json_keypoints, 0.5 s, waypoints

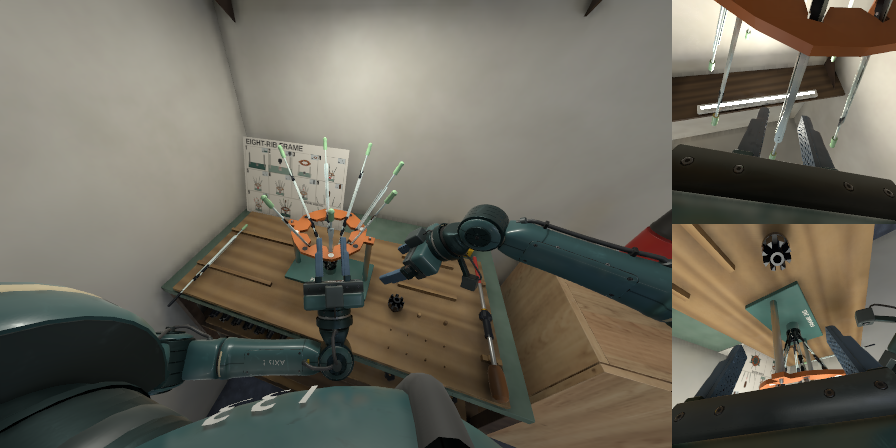R 479 7 934, 16 55 -82, -97 26 -1, 96. L 406 140 1024, 69 29 66, -39 92 1, 36. Base. Head 19 40. Camera 110 28 1342, 72 25 -64, 33 -95 0
{"right": {"points": [459.6, -58.8, 1032.6, 534.8, -7.5, 935.2, 422.7, 22.4, 933.6]}, "left": {"points": [322.8, 105.2, 945.0, 394.9, 165.3, 1024.7, 416.7, 113.8, 1024.2]}, "base": [0.0, 0.0, 0.000], "head": [0.332, 0.699]}

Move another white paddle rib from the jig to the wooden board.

{"right": {"points": [459.5, -58.8, 1032.7, 534.7, -7.5, 935.3, 422.6, 22.5, 933.6]}, "left": {"points": [327.3, 108.3, 953.4, 407.2, 152.2, 1032.0, 415.0, 133.8, 1031.8]}, "base": [-0.1, 0.1, 0.000], "head": [0.331, 0.699]}
